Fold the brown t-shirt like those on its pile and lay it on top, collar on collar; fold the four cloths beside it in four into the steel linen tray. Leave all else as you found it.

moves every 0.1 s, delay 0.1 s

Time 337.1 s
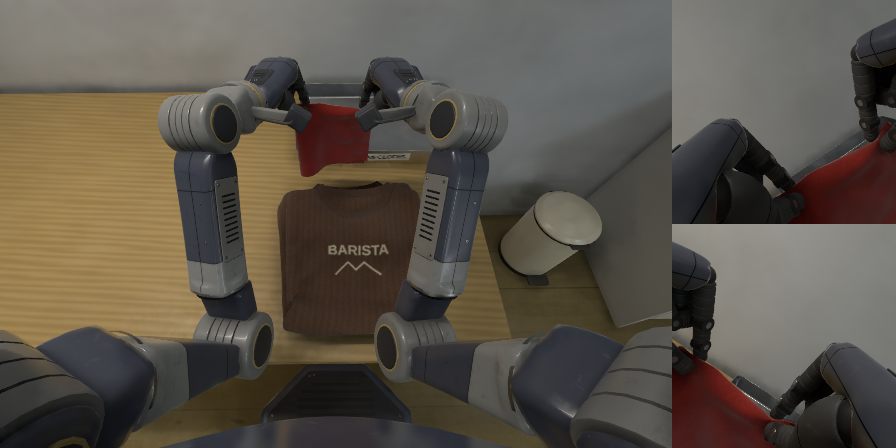C560 R508597365469587539483455587000t516534624i517550625m507545563r490543556l478542551e521621271 L481597366531586540482546413000t518462624i516445626m506455563r490457556l478458551e459624273 E500560

Re493507513 Le506508513
Re492508514 Le506509515
Re492508515 Le506510516
Re492508515 Le506509516
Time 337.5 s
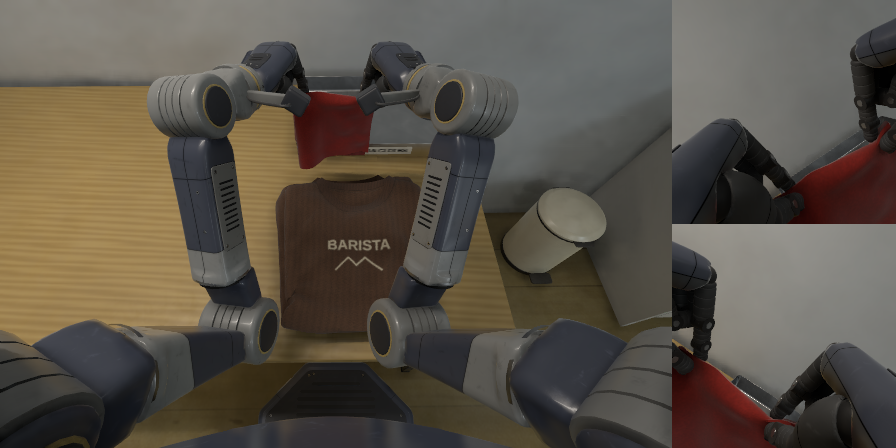C560 R508590365469587539483454587000t516534624i517550625m507545563r490543556l478542551e518618277 L481590366531586540482546413000t518462624i516445626m506455563r490457556l478458551e461621279 E500560

Re493507514 L500499499e506508515
R501499499e494507513 Le505507514
Re496506511 Le504506512
R500500499e497504508 L500500498e503504508
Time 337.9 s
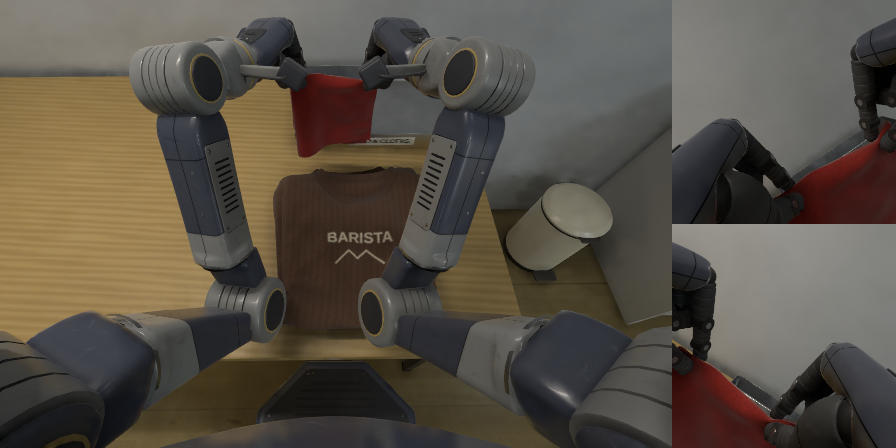C560 R508582365469587539483454587000t516534624i517550625m507545563r490543556l478542551e516613282 L481582366531586540482546413000t518462624i516445626m506455563r490457556l478458551e464616284 E500560

Re498502504 Le501503505
hold
hold
hold
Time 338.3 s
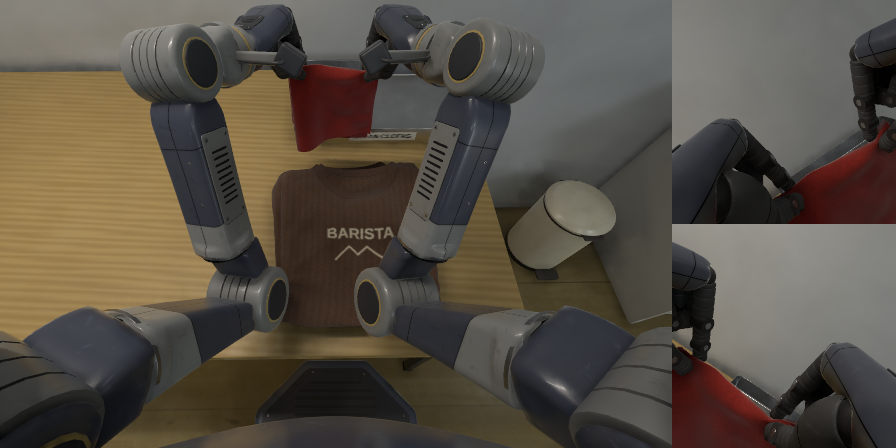C560 R508580365469587539483454587000t516534624i517550625m507545563r490543556l478542551e515611283 L481580365531586540482546413000t518462624i516445626m506455563r490457556l478458551e464615286 E500560

hold
hold
R500500504501500500500 L499500505501500500500
R500501511502500500500 L500501512502500500500
R501502518503500500500 L500502519503500500500
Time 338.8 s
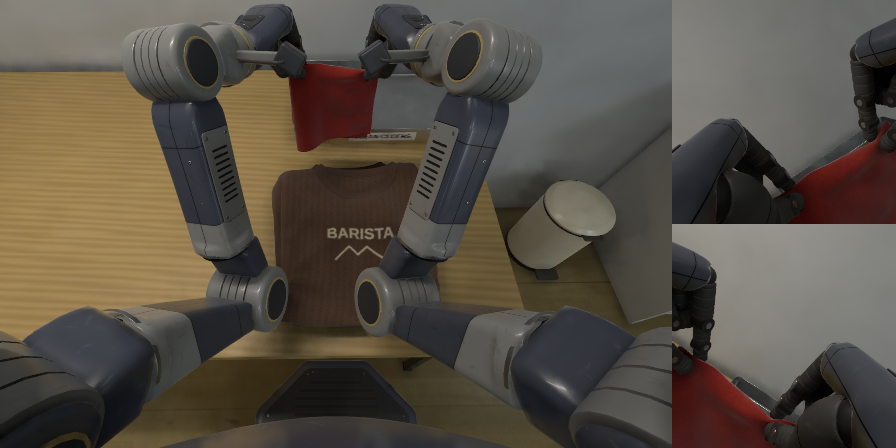C560 R508580368470586540483453587000t516534624i517550625m507545563r490543556l478542551e515611284 L481580368531586541482547414000t518462624i516445627m506455563r490457556l478458551e464614286 E500560

R501503524504500500500 L500502524505500500500
R500504528506500500500 L500503528506500500500
R501504530506500500500 L500505530506499500500
R501505531506500500500 L500506531506499500500
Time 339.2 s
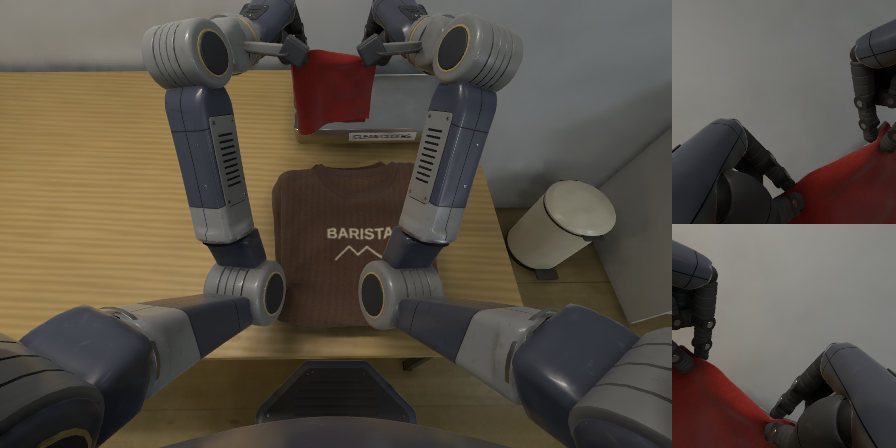C560 R508582380470583546483448584000t516534624i517550625m507545563r490543556l478542551e517610286 L481582381531583547482553417000t518462623i516445627m506455563r490457556l478458551e462614288 E500560

R501506532507500500500 L500506532506500500500
R500508531507500500500 L500507531506500500500
R500508531506500500500 L500508531507500500500
R501508530506501501500 L500508530507499500500
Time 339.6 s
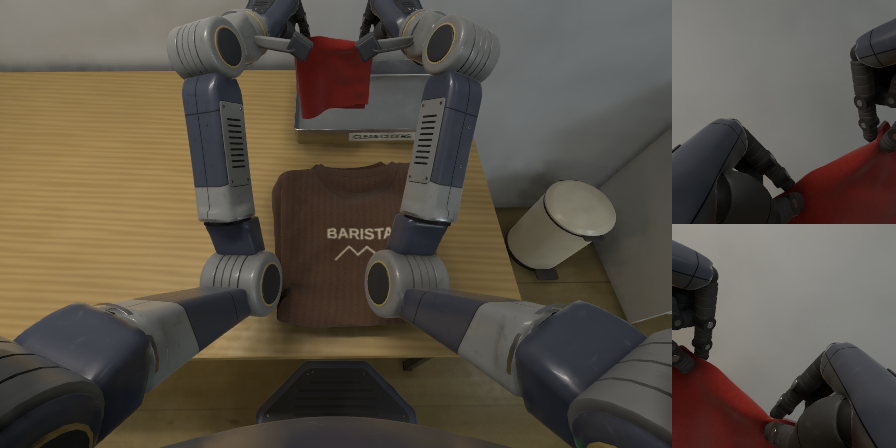C560 R508585395470579553482441579000t516534624i517551625m507545563r490543556l478542551e519609289 L481585395531579553482560422000t518462623i516445627m506455563r490457556l478458551e461612290 E500560

R501508530507501501500e502495508 L500508530507499499500
R500509530507500500500 L499509530506500500500
R500510529506500500500 L499510530506500500500
R500511529506500500500 L500510530506500500500
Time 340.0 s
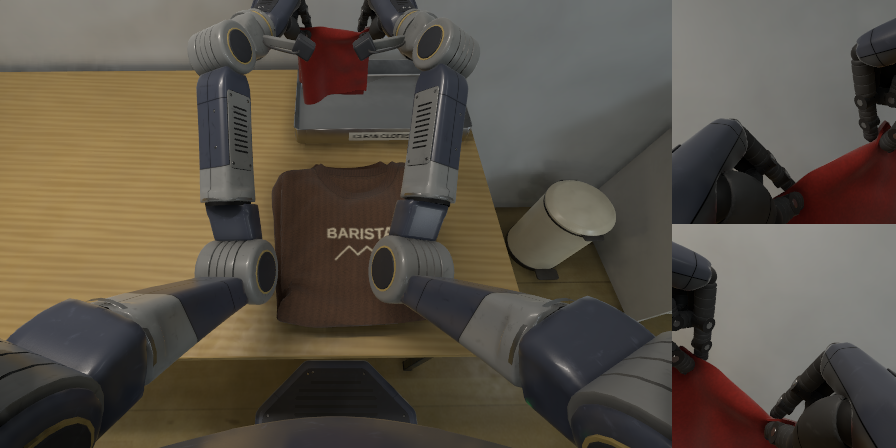C560 R508589408469575559483435574000t516535624i517551625m507545563r490543556l478542551e521606293 L481589409531574559482566427000t518461623i516445627m506455563r490457556l478458551e459609294 E500560

R501512529506500500500 L500512529506500500500
R500513529506500500500 L500512528506499500500
R500514528506500500500 L500514528506499500500
R500516528506500500500i509461475 L500516528506500500500e492486515
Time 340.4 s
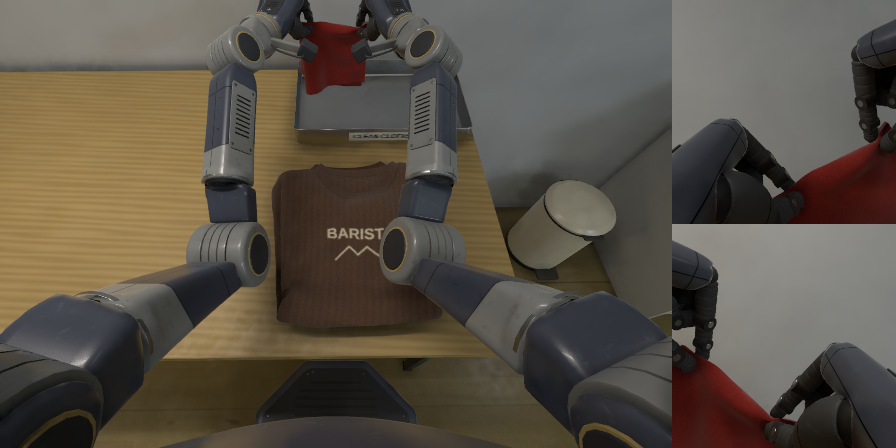C560 R508595422469570565483429568000t516535624i517551626m507545563r490543556l478542551e526603298 L481595422531569565482571432000t518461623i516444627m506455563r490457556l478458551e457605299 E500560

R500516527506500500500 L501516527506500500500e491483516
R500515525505501500500 L501515524505500500500e490481517
R501514521505501500500 L499514521505500500500
R501512515 L498512516
